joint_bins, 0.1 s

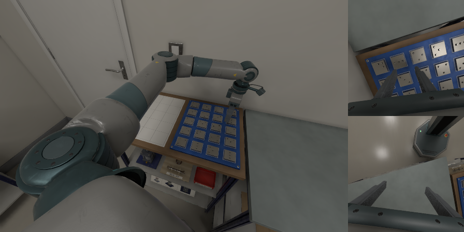R joints -30 135 29 114 123 -68 41, 519 -345 251, 0 0 -100, 0 100 0, 128. L joints 89 31 -93 82 -91 86 -24, 698 197 68, 0 1 -100, -96 -27 -1, 58. Torso joints 731. Base. Head 44 44. Camera 115 55 579, 51 49 -70, 69 -72 0

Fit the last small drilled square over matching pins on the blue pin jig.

128 128 128 128 128 128 128 255 133 136 130 141 131 133 121 196 128 128 128 128 128 128
